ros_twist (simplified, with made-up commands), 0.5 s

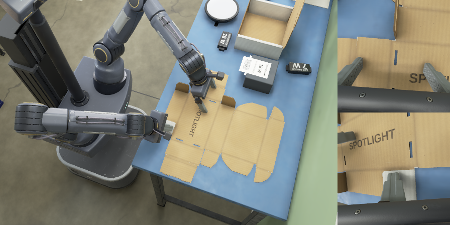R 456 -75 26, 34 47 -81, 1 -87 -50, 0. L 559 106 17, 37 0 -93, 0 -100 0, 109. Base. Camera 676 -559 1197, -19 41 -89, 93 36 -3

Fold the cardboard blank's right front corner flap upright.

right_twist: {linear: {x: -0.027, y: -0.002, z: 0.042}, angular: {x: -0.24, y: 0.00, z: 0.00}}
right_gripper: {position: 0.000}
left_twist: {linear: {x: 0.000, y: 0.000, z: 0.000}, angular: {x: 0.00, y: 0.00, z: 0.00}}
left_gripper: {position: 0.110}
cmd_vel: {linear: {x: 0.000, y: 0.000}, angular: {z: 0.000}}
